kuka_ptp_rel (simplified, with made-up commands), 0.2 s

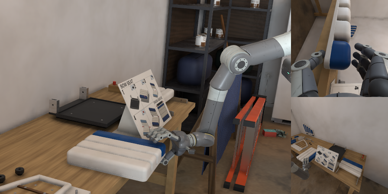R joints -25 99 -13 79 22 -105 46, 703 271 28, 78 62 -7, 6 4 100, 86, tips 0 -56 176, 30 54 178, 0 54 178, -30 54 178. Torso joints 905. Base. Camera 546 1718 679, 14 -95 -28, -98 -16 7

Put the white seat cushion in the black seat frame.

GRIP(77.8)
SET_index({index_x 0.0, index_y -1.0, index_z 0.0})
SET_middle({middle_x 0.0, middle_y -1.0, middle_z 0.0})
SET_ring({ring_x 0.0, ring_y -1.0, ring_z 0.0})
